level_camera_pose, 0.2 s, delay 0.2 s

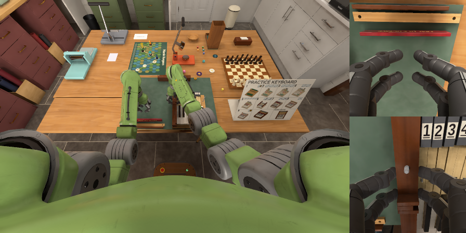R -1 703 481, 0 100 -3, 100 0 0, 23, tips 18 -20 145, 18 20 146, -18 20 146, -18 -20 146. L -198 643 382, -1 100 1, -100 -1 1, 14, tips 19 15 147, 18 -15 147, -18 -15 146, -18 15 146. Base. Head 0 63. Camera 1571, 0 89 45, 100 0 0
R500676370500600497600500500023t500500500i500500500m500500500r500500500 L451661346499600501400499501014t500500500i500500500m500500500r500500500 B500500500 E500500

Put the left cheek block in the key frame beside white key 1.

R500677370500600496600500500008t500521491i500468485m500467483r500532484 L451661345499600501400499501014 E500499
